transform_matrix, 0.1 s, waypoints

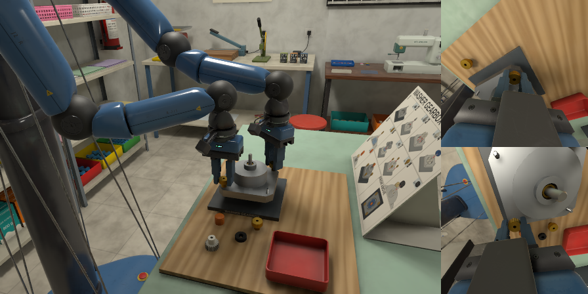R 483 -71 934, 0 0 -100, 98 -21 0, 26. L 616 25 934, 0 0 -100, 62 -78 0, 24. Base. Camera 577 -751 1367, -13 89 -44, 99 13 -3
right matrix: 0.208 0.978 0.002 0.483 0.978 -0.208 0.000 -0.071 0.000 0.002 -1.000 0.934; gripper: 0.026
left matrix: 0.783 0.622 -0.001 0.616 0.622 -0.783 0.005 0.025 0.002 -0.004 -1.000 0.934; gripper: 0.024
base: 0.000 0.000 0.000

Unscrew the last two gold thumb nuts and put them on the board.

right matrix: -0.267 0.964 0.002 0.483 0.964 0.267 0.001 -0.071 0.000 0.002 -1.000 0.933; gripper: 0.000
left matrix: 0.400 0.917 -0.001 0.618 0.917 -0.400 -0.004 0.025 -0.004 0.001 -1.000 0.934; gripper: 0.000
base: 0.000 0.001 0.000
